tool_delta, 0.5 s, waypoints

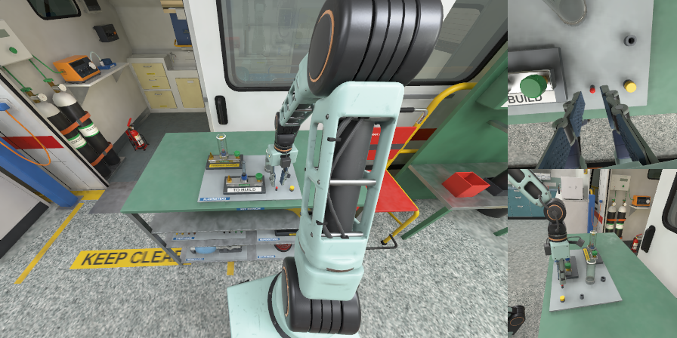R 103 555 477, 0 100 0, 98 0 22, 30. Camera 630, 0 71 70, 100 0 0

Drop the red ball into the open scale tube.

R499500532
